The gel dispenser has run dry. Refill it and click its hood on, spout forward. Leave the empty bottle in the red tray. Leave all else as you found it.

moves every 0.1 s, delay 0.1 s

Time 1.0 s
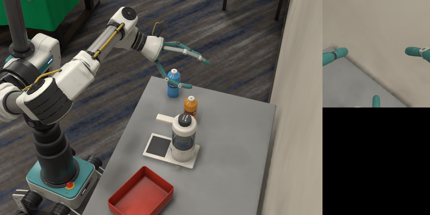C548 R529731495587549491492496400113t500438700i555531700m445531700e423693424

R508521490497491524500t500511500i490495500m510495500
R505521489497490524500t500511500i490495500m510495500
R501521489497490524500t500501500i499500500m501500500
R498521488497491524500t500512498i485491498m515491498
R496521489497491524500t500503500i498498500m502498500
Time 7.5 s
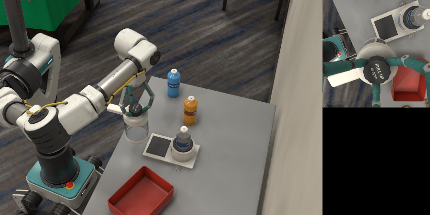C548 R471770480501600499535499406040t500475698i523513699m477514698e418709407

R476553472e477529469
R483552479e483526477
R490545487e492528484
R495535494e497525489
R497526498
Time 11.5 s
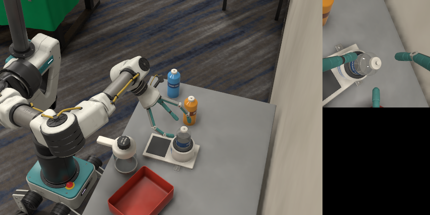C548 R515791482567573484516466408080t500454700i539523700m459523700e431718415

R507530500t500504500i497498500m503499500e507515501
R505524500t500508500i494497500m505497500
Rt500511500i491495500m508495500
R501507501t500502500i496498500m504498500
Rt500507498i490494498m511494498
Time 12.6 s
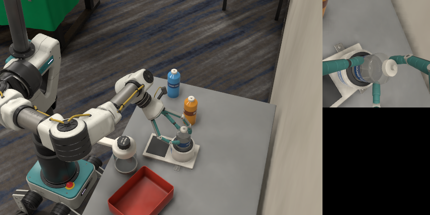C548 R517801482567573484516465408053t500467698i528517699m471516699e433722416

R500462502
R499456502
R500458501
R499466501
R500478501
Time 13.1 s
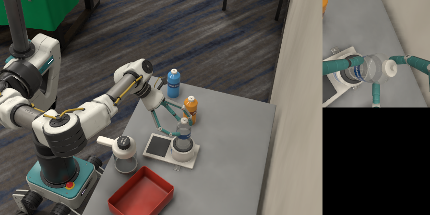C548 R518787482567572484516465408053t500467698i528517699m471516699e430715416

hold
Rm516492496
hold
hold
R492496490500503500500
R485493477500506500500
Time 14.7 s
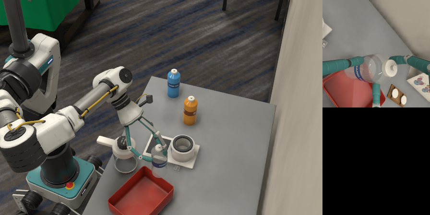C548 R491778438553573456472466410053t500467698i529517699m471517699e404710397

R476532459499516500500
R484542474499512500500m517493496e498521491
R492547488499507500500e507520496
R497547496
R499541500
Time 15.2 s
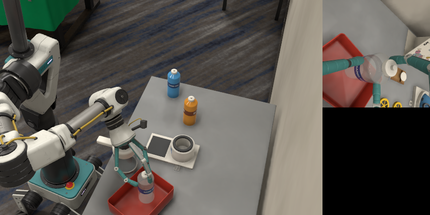C548 R483792424543572446456465417053t500468698i529517699m472517699e403718393

R499535502
R499527502
R499520502
R499512502
hold
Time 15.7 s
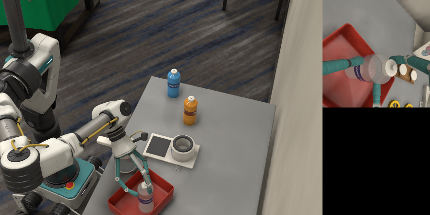C548 R483805424543572446455465418053t500468698i529517699m472517699e406723393

Ri482491496m516492496
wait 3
Rt500505499i490495498m508495498
R500499501t500499500i500499500m500499500
Ri501500500m499500500
R500498500t500499500i501501500m499501500
Rt500498500i501501500m498501500
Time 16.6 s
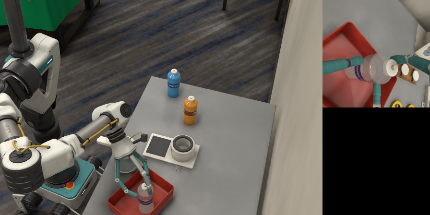C548 R483806424543572446456465418057t500466698i531518699m470519699e406724393

Rt500497500i502501500m498501500
Rt500491500i507504500m493504500
Rt500492501
R499499502t500494501m495502501
hold
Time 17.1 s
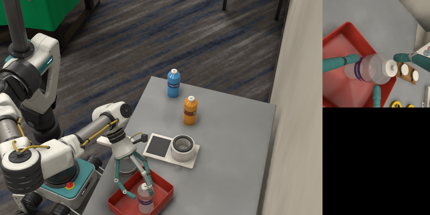C548 R483806424543572446455465418074t500456699i538522699m463523699e406723393

R499492502t500495500i504502500m495502500
R499479502t500493500i507503500m493503500
R499462502500498500500t500494500
R499446503500494500500e474477494
R499434507500489500500e467472494
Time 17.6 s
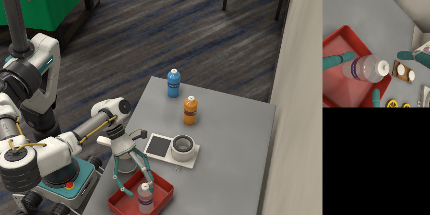C548 R483796424544572447457465417089t500449699i544525699m456525700e402719392

R499429512500486499500
R500429521500485499500
R502434531500484499500
R505443542500483500500
R506455554500482500500e506479513
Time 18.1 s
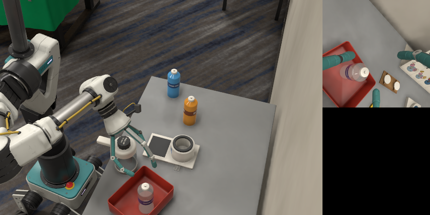C548 R484770433555572457475466409090t500449699i545525699m456525700e393709393

R507470563500481500500e515480517
R508483569500481499500
R508494572500480499500
R509502572500480499500
R508508572500480499500
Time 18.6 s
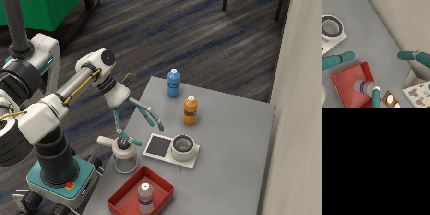C548 R489763460564572473499465406090t500449699i545525699m456525700e404702401

R509512572500479499500e533499523
R509515571500479499500e533501524
R509516571500479499500e533503524
R509518571500479500500e535508525
R509519570501479500500e534511525
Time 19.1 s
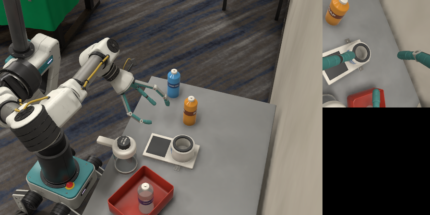C548 R494769489570571492525465410090t500449699i545525699m456525700e419701412

R510519570501479500500e533512526
R509519570501479499500
R510519570500479499500
R510519570500480499500
R511518570500481499500
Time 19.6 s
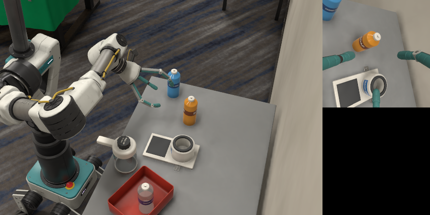C548 R499777518570571512549465421090t500449699i545525699m456525700e433706425

R511518571500481499500
R511517571500482499500e528516538
R511517571501482499500
R511517570501484499500
R512518567501485499500
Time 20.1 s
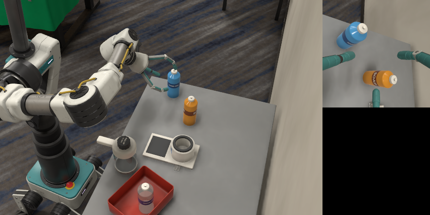C548 R504784547565570528567464435090t500449699i545525699m456525700e445713441

R511518557500487499500
R509517543500490500500
R506513527
R503508514501497500500
hold
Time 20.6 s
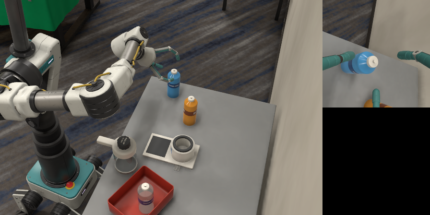C548 R507790564561570536575464444090t500449699i545525699m456525700e451719452

R499501503
hold
hold
R502509502
R504519504t500503500i497499500m502499500
R506528505499499500500t500505500i495498500m504498500
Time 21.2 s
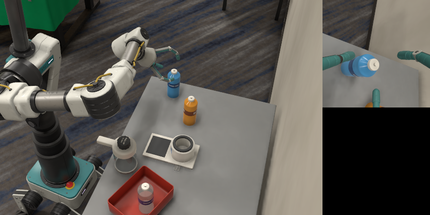C548 R508792564561570537575465444090t500449699i544525699m456525700e452721452

R507531505t500505500m504498500
R506528505t500501500i500499500m501500500
R504525504t500506499i493495499m507496499
R504520504t500502500i498499500m502499500
R503517503t500506500i495497500m505497500
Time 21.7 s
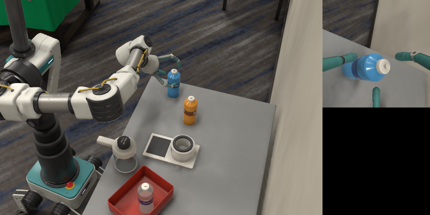C548 R510803566561570537575464445073t500457699i537521699m463522699e454727455

R502512502t500510501i492496501m508495501
Rt500512500i490494500m510494500
R500502502t500505499i493496499m508496499
Rt500512497i483490496m516491496
Rt500520494i473484491m526484491
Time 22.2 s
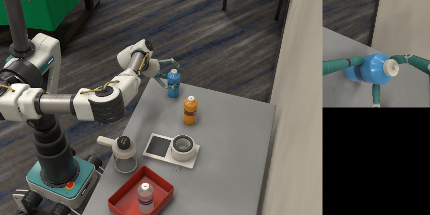C548 R511807566561570537575464445057t500466699i530518699m470518700e454729455

Rt500521495i472483491m527484491
R499498501
R498486500500501500500e498491500
R496473497500502500500e495481495
R490460486500504500500
R483454471500506500500
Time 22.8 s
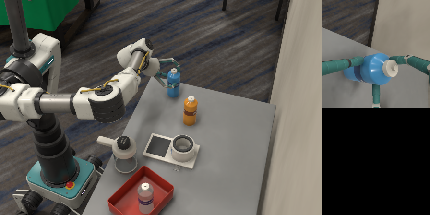C548 R511804566561570537575464444053t500468698i529517699m471517699e454727455

R478457456500508500500
R477462446500510499500
R479469440500511500500
R483474436500512500500
R488478434500512500500
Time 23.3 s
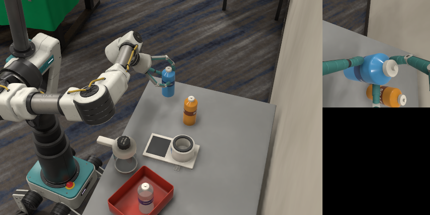C548 R503788546565570529567464435053t500468698i529517699m471517699e444714438

R493481432499512500500e468487450
R499484432499512500500e467490453
R504487432499512500500e466494453
R511489433500512500500e467499457
R516491433500512500500i474483491
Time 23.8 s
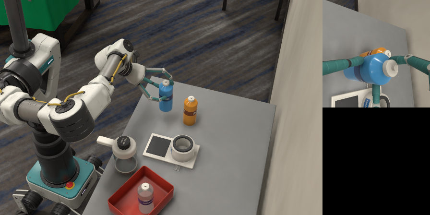C548 R502781518569570518556464425053t500468698i529517699m471517699e431711419

R522494434499512500500
R528496436499512500500
R532501442499511500500
R533506449499509500500
R527511462500507500500
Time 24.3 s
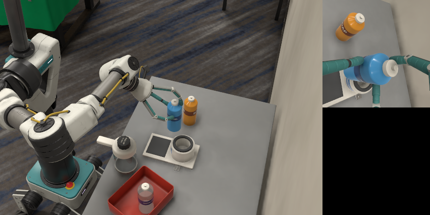C548 R512780491571570507543464417053t500468698i529517699m471517699e422714407

R520512475500505499500
R511510487
hold
Ri475482491
hold
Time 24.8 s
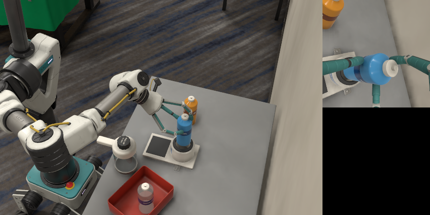C548 R518785482571570503539464415053t500468698i529517699m471517699e421718405

hold
R498502501500501501500e500500500
R498506501500501502500e501502500
R498511501e502503500
R499515501
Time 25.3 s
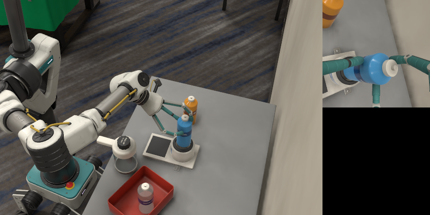C548 R518786482571571502538465415053t500467698i529517699m471516699e422718406

R499522501
R498528502
R499529502
R499527502
R499522501
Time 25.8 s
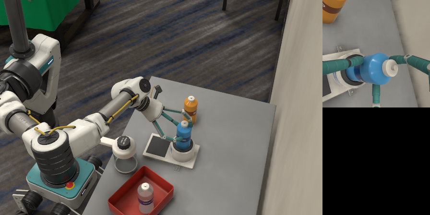C548 R518796482570571502538465415053t500467698i529516699m471516699e424723406

R498517501
R499510501
hold
hold
hold
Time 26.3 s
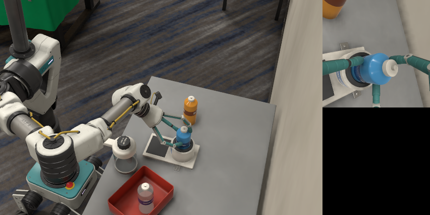C548 R518802482570571502538465415053t500467698i529517699m471517699e425726406

Rt500515497i480487494m520489494
R499498501t500505499i493495499m507496499
Rt500499500i501500500m499500500
Rt500499500i501500500m499500500
Rt500499500i501501500m499501500
Rt500498500i502501500m499501500
Rt500494500i504502500m495503500
Rt500492500i507504500m493504500
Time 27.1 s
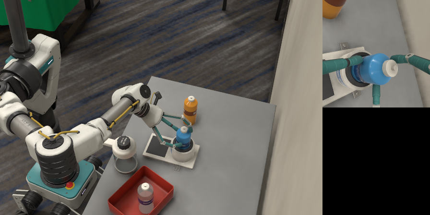C548 R518802482570571502538465415063t500462699i533519699m467519699e425726406

Rt500494501
R500496502i503502500m498501500
R499484502t500498500i502501500m498501500
R497472501500500502500t500498500
R488464498500501506500e488477498
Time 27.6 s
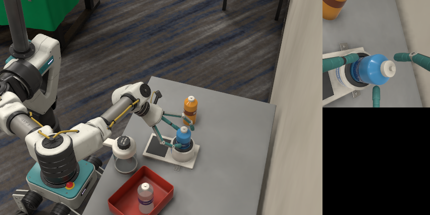C548 R518798482570571502539465415077t500455699i539522699m461523699e424724406

R475464494500503512500
R460471491501504517500
R448479489501505521500
R442484487501505524500
R441485486501506525500
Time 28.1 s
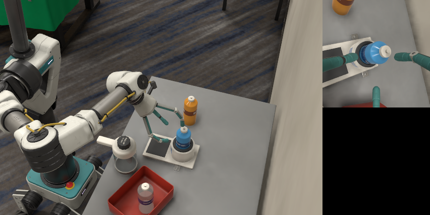C548 R502789478553585500540475412078t500455699i539522699m461523699e417715403

R442482486501506526500
R444479487501506526500
R444476487501506526500e484491492
R444477487501506525500e485491494
R447483487501505523500e484495491
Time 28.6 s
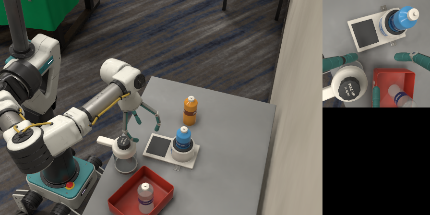C548 R477782472521598499539491408078t500455699i539522699m461523699e410711400

R454494489501504520500
R469507492501503515500
R482514496500502511500
R492513499
R497507501
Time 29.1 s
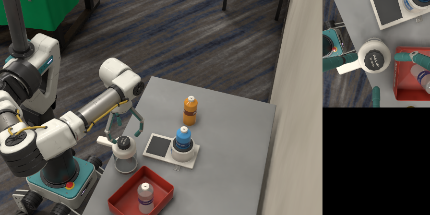C548 R463784469501600500536500407078t500455699i539522699m461523699e409713398

hold
hold
hold
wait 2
R500510503500501500500t500504500i497498500m503498500
R500520503t500505500i496498500m504497500
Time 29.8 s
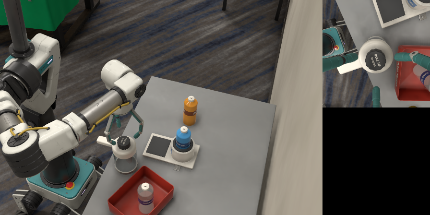C548 R463785469500600500536500407076t500456699i538522699m461522699e409713398

R499527503t500505500i496498500m504497500
R499526503t500506500i494497500m506497500
R499523502t500510500i491495500m509495500
R499519502t500512500i490494500m510494500
R499513502t500510500i490494500m510495500e499505497
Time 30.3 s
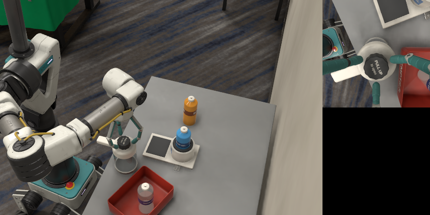C548 R463795469500600500535500406049t500470700i527516699m473516699e411718398

Rt500510498i488493497m512493497
Rt500522493i473485490m528484490
R500502501t500534487i458476480m542475480
hold
hold
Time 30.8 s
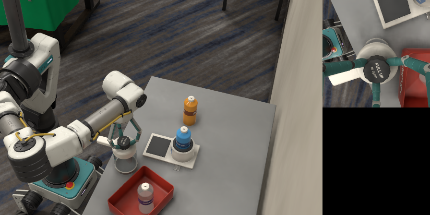C548 R463796469500600500535500406040t500475698i523514699m476514699e411718398

R500487501i460475481
R501472503m542476480
R504454510i459474480
R508442518e504473514
R516438527e513469524
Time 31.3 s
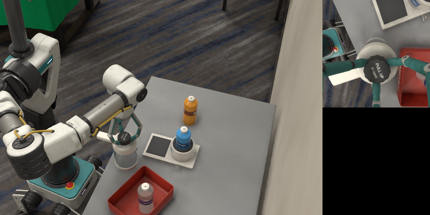C548 R464785471500600500535500406040t500475698i523514699m477514699e412713400

R523439533
R531443536
R537447537
R544452535
R550456530
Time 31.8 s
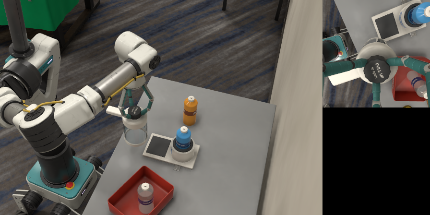C548 R477763484499600500535500406040t500475698i523514699m477514699e422702415

R556460524500499500500
R560464516e528490548
R564469506e526494547
R565474497
R563482487
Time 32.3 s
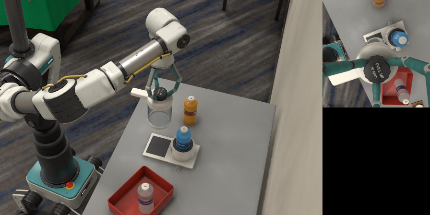C548 R501750489498600500536501407040t500475698i523514699m477514699e434698435

R558490481
R544500481
R529507485
R515508492
R506504496
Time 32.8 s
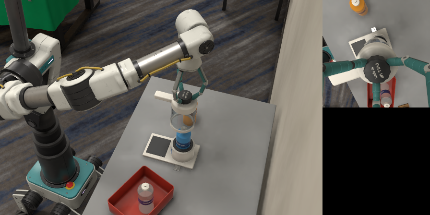C548 R518750482499600500536501407040t500475698i523514699m477514699e441702444

hold
Rt500530489m542476480
hold
hold
R498511503499500499500
R497525505
